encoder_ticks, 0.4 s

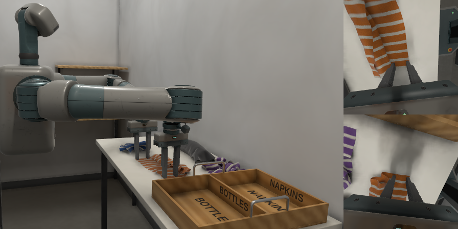R joints 93 35 -101 113 -92 80 -19, 546 -145 13, 1 0 -100, -99 -10 -1, 37. L joints 90 33 -98 117 85 -83 -4, 518 114 14, 2 0 -100, -100 -2 -2, 39. Torso joints 603. Base. Camera 47 -1274 445, 40 90 -16, 92 -40 4
3105,2451,894,3332,998,2957,1837,37,3075,2420,933,3380,3020,1108,2000,39,603,0,0,2048

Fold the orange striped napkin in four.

3103,2447,893,3321,997,2956,1829,29,3072,2419,931,3372,3019,1110,1992,29,602,0,0,2048
